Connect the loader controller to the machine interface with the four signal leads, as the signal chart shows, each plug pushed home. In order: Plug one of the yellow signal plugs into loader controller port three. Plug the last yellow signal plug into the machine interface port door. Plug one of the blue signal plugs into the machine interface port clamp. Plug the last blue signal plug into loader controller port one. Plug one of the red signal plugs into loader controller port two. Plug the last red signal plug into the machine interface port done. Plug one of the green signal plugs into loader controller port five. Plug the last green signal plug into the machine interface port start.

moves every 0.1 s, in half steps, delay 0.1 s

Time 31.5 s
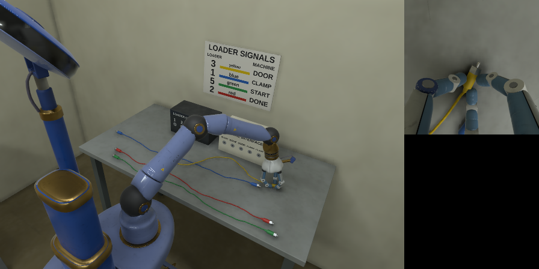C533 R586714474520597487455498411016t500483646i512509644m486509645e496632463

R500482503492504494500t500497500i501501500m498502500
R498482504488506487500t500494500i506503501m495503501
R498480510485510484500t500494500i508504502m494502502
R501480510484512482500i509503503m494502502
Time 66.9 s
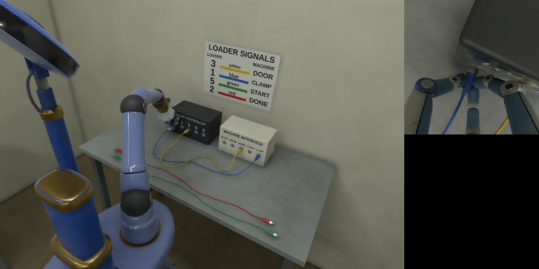C533 R463701574526590536580501440008t500483645i508506644m493508643e438619474

Rm502483494
Rt499525486
Rt500513493i498495498m503494497
Rt500500499i499500500m501500500
R497496494t500499500i501500500m499500500
R495492488t500498500i502501500m498500500
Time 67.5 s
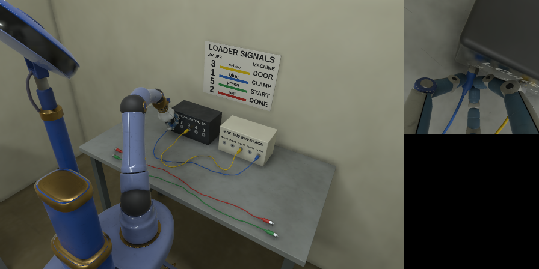C533 R463701574526590536580501440011t500482645i508507644m493509643e438619474

R490486482t500498500i503501500m497500500
R486476478t500498500i503502500m497501500
R482470473499494499500t500495500i508504501m492503501
R475464469499484499500t500495501i510505502m490503502
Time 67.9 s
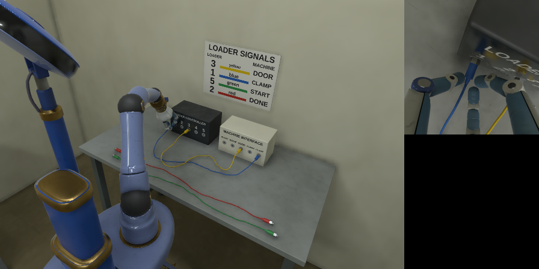C533 R460698570526590536580501441016t500479645i511508644m490510643e437616471

R468464464500472497500i509504503m490503503
R460470461501464499500i506503502m493502502
R453478459501462499500i504501501
R451484460500462497500
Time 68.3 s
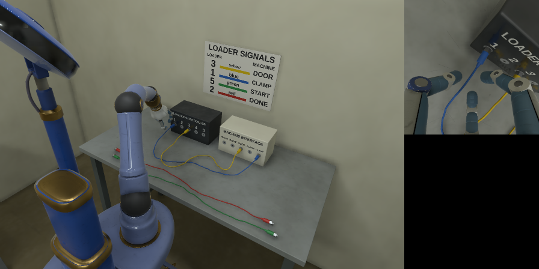C533 R453691563519589542591500459032t500475646i520512646m479513646e438609460

R448488460500460497500t500499500
R447492462499460499500m499500500
R447496462499460499500
R445500463500460497500
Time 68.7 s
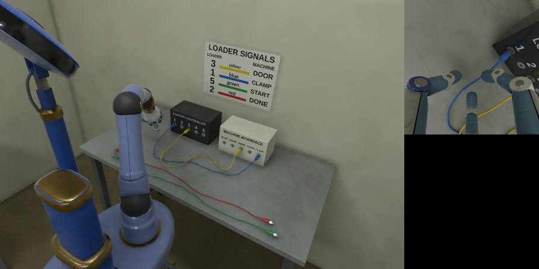C533 R442689555508588546599498486035t500474646i522513646m478513646e440604450

R445502463501460499500
R445504463500460500500
R445506466499460499500
R444508464500460497500
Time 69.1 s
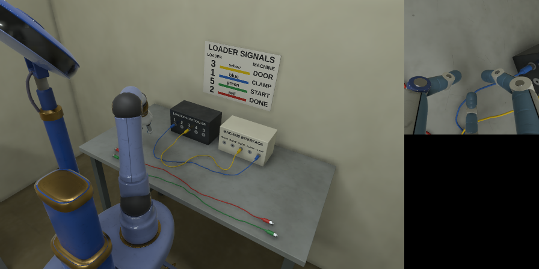C533 R429689547496588548599496515035t500474646i522513646m478513646e441602443

R445512466500460497500
R444512467501460499500
R444516470500460500500
R445518469499460499500
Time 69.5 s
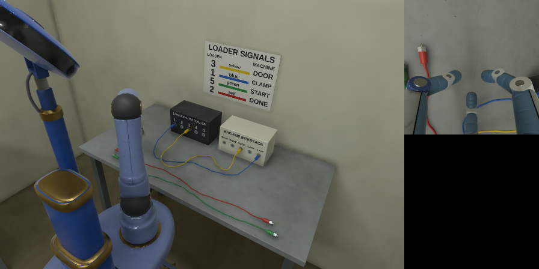C533 R417692540484588546590494543035t500474646i522513646m478513646e442601439

R446520470500460497500
R446524473500460497500
R449530476501460499500
R449536479501460499500
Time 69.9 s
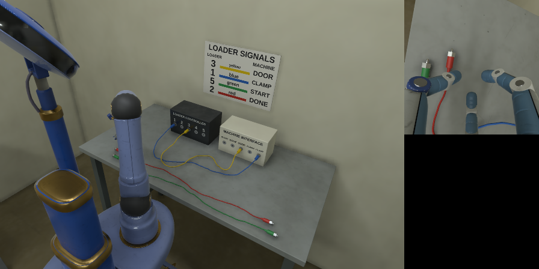C533 R406696534474588540574492567035t500474646i522513646m478513646e442601440

R456542483501462499500
R465544491499468499500
R476536497500478500500
R489518499500488500500
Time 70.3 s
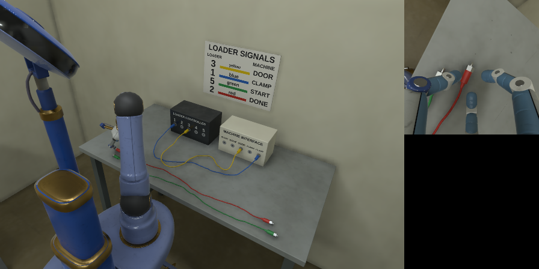C533 R397705531466588532555491583035t500474646i522513646m478513646e442603446

hold
hold
hold
R505508506509500498500
R509518513517498492500
